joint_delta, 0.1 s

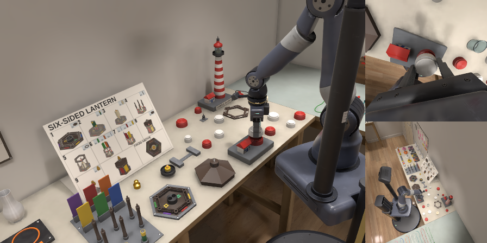R joints -35 20 120 0 41 -25, 295 167 85, -1 0 -100, 86 -50 -1, 56. Torso joints 526. Base. Camera -595 733 772, 82 -25 -52, -34 -94 -8

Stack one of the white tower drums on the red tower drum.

R500521506500473499491 B500500500
